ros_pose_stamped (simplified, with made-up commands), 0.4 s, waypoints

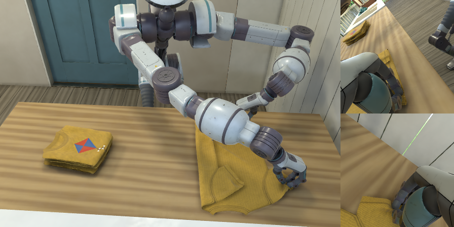R 898 339 20, 0 1 -100, 15 99 1, 0, tips 23 54 148, 30 72 151, 6 73 150. L 546 300 20, 0 0 -100, 15 99 0, 0, tips 23 -57 146, 30 -72 152, 6 -74 151. Base. Camera 1558 -196 944, -77 12 -63, 15 99 0
right_pose: {position: {x: 0.8979, y: 0.3393, z: 0.0201}, orientation: {x: 0.076, y: 0.997, z: 0.005, w: 0.002}}
right_gripper: {position: 0.0000}
right_thumb: {thumb_x: 0.0228, thumb_y: 0.0544, thumb_z: 0.1477}
right_index: {index_x: 0.0302, index_y: 0.0724, index_z: 0.1514}
right_middle: {middle_x: 0.0060, middle_y: 0.0729, middle_z: 0.1505}
left_pose: {position: {x: 0.5457, y: 0.2999, z: 0.0201}, orientation: {x: -0.075, y: -0.997, z: 0.001, w: 0.001}}
left_gripper: {position: 0.0000}
left_thumb: {thumb_x: 0.0229, thumb_y: -0.0567, thumb_z: 0.1463}
left_index: {index_x: 0.0303, index_y: -0.0715, index_z: 0.1516}
left_middle: {middle_x: 0.0057, middle_y: -0.0740, middle_z: 0.1510}
base: {forward: 0.0000, left: 0.0000, turn_left: 0.000}

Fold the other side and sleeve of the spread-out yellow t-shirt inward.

right_pose: {position: {x: 0.8974, y: 0.3322, z: 0.0202}, orientation: {x: 0.076, y: 0.997, z: 0.005, w: 0.001}}
right_thumb: {thumb_x: 0.0249, thumb_y: 0.0707, thumb_z: 0.1414}
right_index: {index_x: 0.0294, index_y: 0.0566, index_z: 0.1468}
right_middle: {middle_x: 0.0060, middle_y: 0.0668, middle_z: 0.1502}
left_pose: {position: {x: 0.5444, y: 0.2947, z: 0.0206}, orientation: {x: -0.075, y: -0.997, z: 0.000, w: 0.001}}
left_thumb: {thumb_x: 0.0244, thumb_y: -0.0700, thumb_z: 0.1420}
left_index: {index_x: 0.0290, index_y: -0.0573, index_z: 0.1470}
left_middle: {middle_x: 0.0063, middle_y: -0.0675, middle_z: 0.1499}
base: {forward: 0.0000, left: 0.0002, turn_left: 0.000}
